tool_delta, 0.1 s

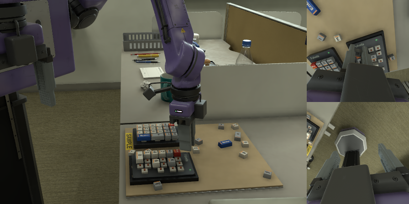R -205 196 420, 0 100 0, -57 0 -82, 94. L 82 400 653, 7 100 -2, -42 1 -91, 17. Base. Camera 466, 0 40 91, 100 1 0

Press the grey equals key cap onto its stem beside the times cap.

R500500500500500500500 L500530501503501451497 B500500500
